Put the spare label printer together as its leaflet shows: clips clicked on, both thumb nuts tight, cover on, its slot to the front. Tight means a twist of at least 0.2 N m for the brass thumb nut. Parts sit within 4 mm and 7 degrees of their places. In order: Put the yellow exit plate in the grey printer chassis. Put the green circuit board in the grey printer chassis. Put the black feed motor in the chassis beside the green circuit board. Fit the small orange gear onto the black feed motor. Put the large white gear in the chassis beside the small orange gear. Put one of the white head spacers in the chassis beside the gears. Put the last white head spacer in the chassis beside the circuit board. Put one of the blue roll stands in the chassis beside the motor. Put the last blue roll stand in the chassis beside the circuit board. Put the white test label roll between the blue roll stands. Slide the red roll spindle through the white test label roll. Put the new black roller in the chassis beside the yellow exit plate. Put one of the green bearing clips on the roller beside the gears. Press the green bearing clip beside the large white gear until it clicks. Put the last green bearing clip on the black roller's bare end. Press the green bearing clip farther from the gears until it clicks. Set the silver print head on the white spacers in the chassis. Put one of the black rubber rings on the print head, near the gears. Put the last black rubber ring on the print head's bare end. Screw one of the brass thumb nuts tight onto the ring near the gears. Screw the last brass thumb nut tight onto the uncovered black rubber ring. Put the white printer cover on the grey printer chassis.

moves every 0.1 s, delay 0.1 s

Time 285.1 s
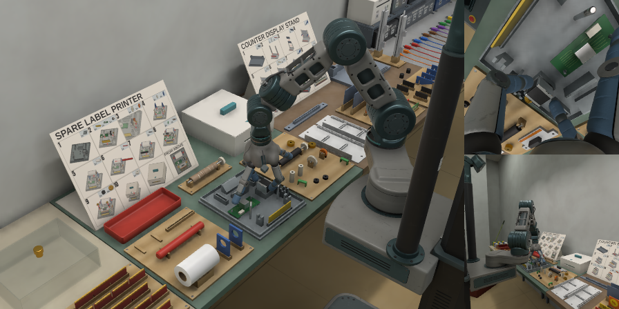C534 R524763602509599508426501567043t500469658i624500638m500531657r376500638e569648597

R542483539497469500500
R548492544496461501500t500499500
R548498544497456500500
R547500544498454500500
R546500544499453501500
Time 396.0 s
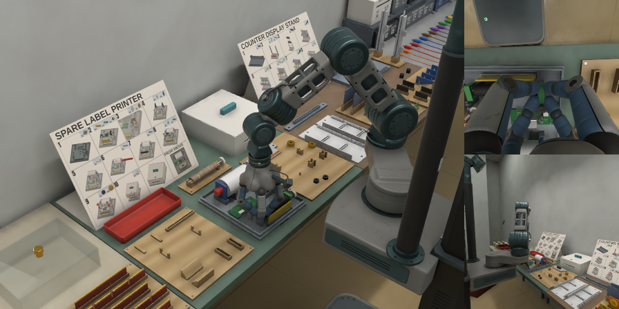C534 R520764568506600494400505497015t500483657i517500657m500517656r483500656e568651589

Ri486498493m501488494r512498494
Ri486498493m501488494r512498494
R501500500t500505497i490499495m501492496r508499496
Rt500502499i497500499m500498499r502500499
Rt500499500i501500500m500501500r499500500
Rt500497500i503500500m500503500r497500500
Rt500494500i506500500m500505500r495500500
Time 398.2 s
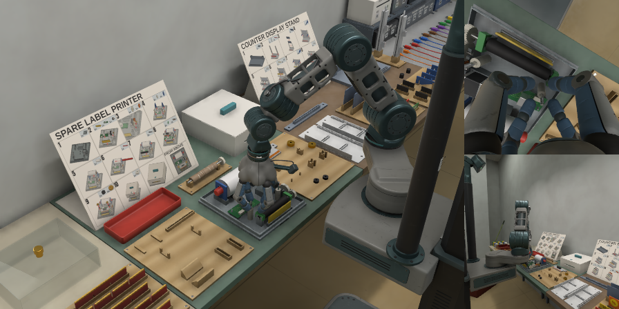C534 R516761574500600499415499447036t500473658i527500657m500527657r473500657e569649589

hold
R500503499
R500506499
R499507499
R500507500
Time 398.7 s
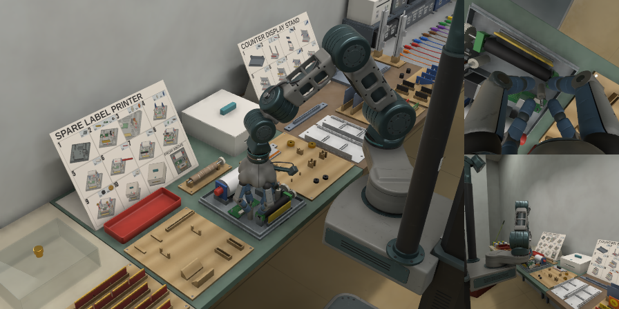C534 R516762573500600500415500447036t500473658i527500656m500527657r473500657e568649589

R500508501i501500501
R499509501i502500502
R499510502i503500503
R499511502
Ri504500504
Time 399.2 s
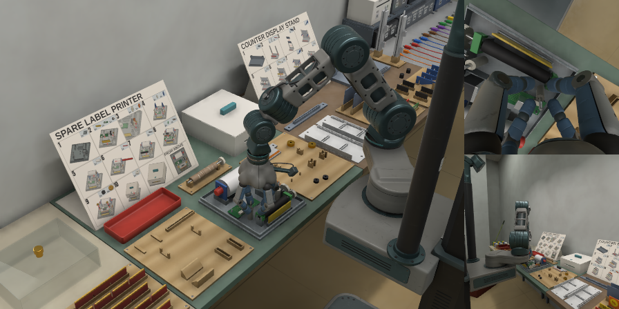C534 R517763573501600498415500447036t500473658i525500655m500527657r473500657e567650589

Ri505500505
Ri506500505
hold
R498509502i507500506
R499501502i508500506
R499492502
R500484501i507500504
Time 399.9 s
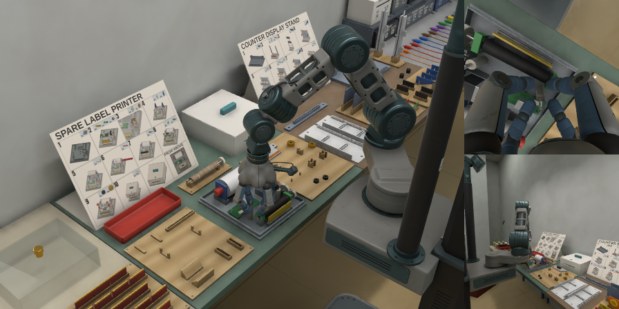C534 R516762573501600498415500447036t500473658i526500658m500527657r473500657e568649589

R501476504501498501500i502500500
R503474522501492501500i497500497
R506477543500486500500i496500497
R508486557500481500500
R509495562500478500500i498500499e516499521
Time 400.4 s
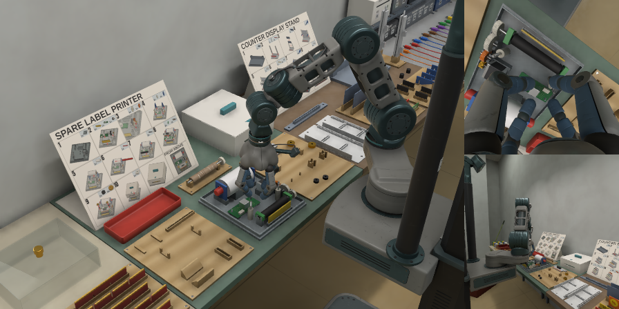C534 R518752583500600500422499438036t500473658i529500659m500527657r473500657e576644594

R509499563501475500500i499500499e511502520
R509500564501473500500e509503520
R508500564501472500500
R509501564501472500500
R509501564501473500500
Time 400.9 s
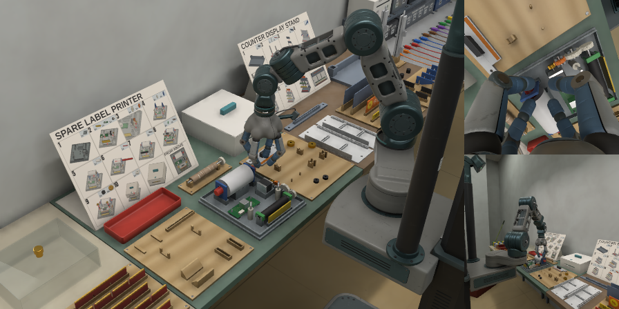C534 R522750616500600499457499410036t500473658i527500657m500527657r473500657e582645605

R509503563501474500500
R508510561501477500500
R507518555501481501500
R505522536501487501500
R502521517501492500500
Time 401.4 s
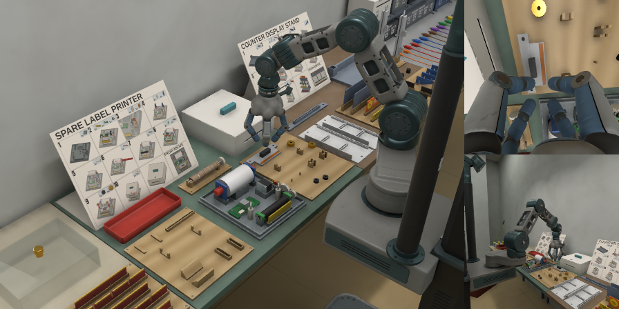C534 R527754648500600499500499400036t500472658i527500657m500527657r473500657e580650619

R500513504
R499505501
hold
hold
R499505499t500495500i505500500m500505500r495500500
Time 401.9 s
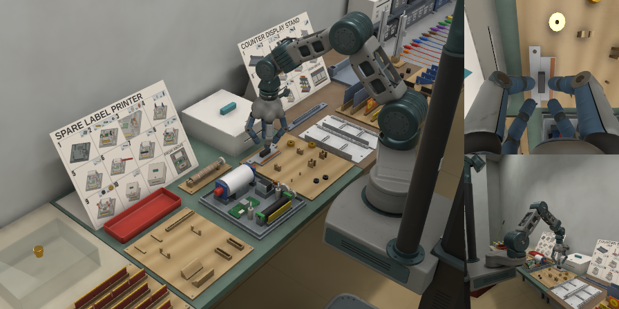C534 R528760653500600500507500400036t500472658i527500657m500527657r473500657e578653622

R499511499
R499519499e495510503
R500524500r498500500e495513504
R500520500
R500512500
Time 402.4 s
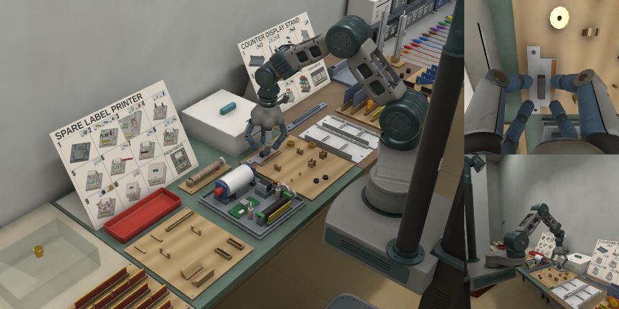C534 R527767653500600500507500400046t500468658i532500657m500532657r468500658e575657623

R500505500
hold
R500500500
hold
Rt500506500i494500500m500494500r506500500
Rt500512500i488500500m500488500r512500500
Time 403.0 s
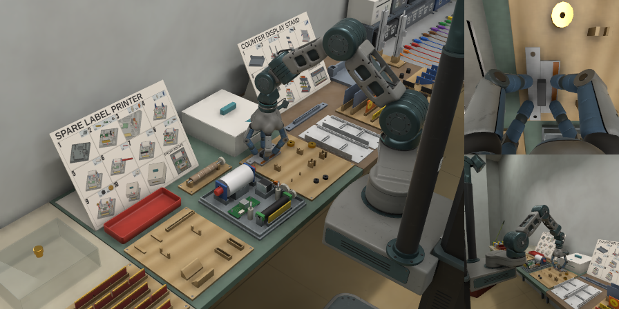C534 R527770653500600500507500400046t500468658i532500657m500532657r468500658e574659624

Rt500512500i488500500m500488500r512500500
Rt500512500i488500500m500488500r513500500
Rt500503498i496500498m500496498r504500498
Rt500508494i486500492m500487492r513500492
Rt500515490i476500485m500476485r523500485
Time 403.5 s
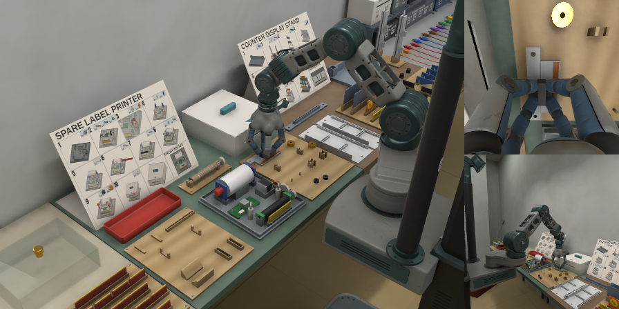C534 R527770653500600500507500400023t500480658i521500658m500521658r479500658e574659624

Rt500518490i473500483m500473483r526500483
R500499500t500516491m500475485r525500485
R500497500
R500492499
R500480497
R500469492
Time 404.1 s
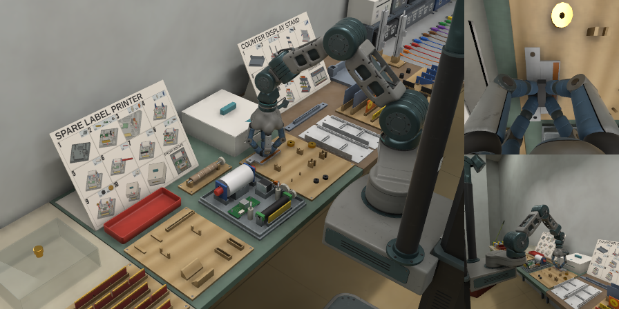C534 R527769653500600500507500400019t500481656i519500656m500519656r481500656e575658624

R499461478
R499460463
R499468451500501500500
R499479444
R499488440
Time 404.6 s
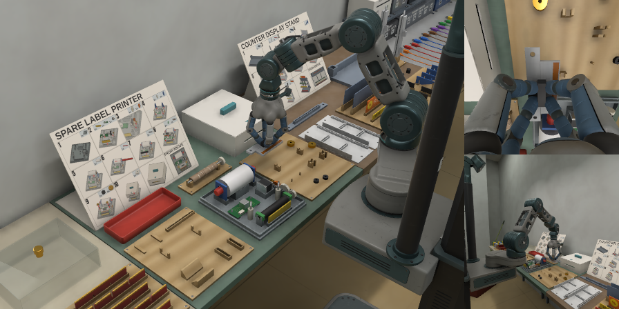C534 R527751639499600501506501400019t500481656i519500656m500519656r481500656e583647613

R498494439499501500500
R498498438
R498499438
R498499438499500499500
R499501441e497501482
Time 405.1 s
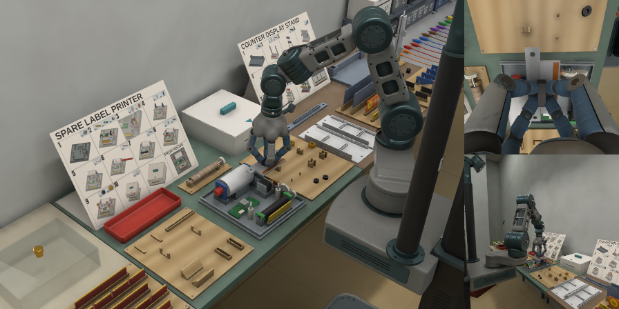C534 R526748607499600501504501400019t500481656i519500656m500519656r481500656e586642601

R499505450
R500509461499501500500
R499510478
R500508492
hold
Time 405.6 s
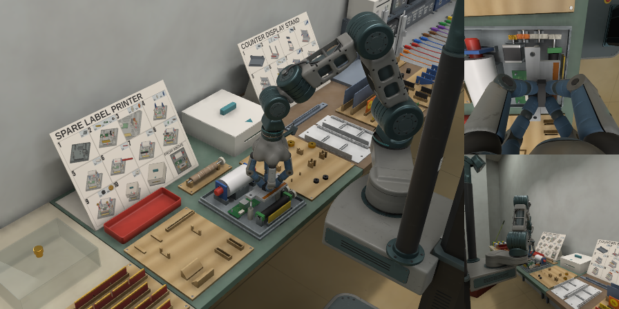C534 R526752583500600500503500400019t500481656i519500656m500519656r481500656e582643594

R500501501
hold
hold
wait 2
R501500501
R501502501
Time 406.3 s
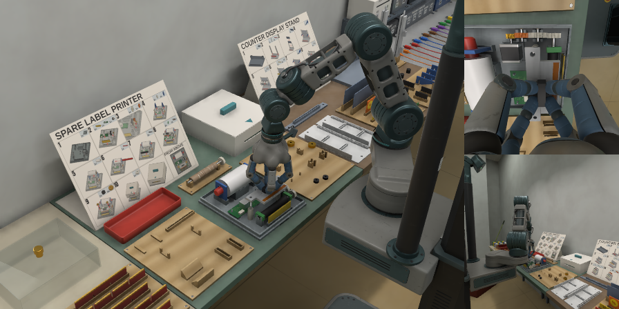C534 R526752583499600500503500400019t500481656i519500656m500519656r481500656e582643594

R501504501
R500505500501500499500
R500504500t500515492m501475484
R500504500500500500500
R500505500
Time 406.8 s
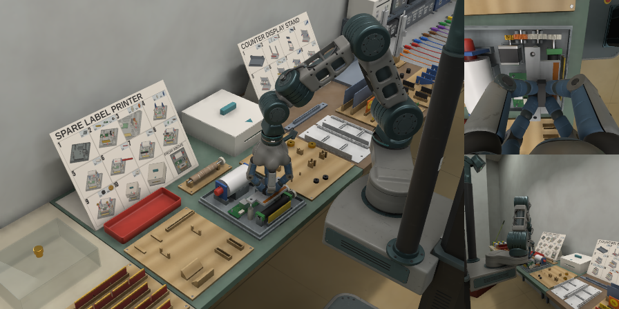C534 R526754583500600500503500400019t500481656i519500656m500519656r481500656e581644593

R500505500
R500504500
R500504500
R500505500
R500505500
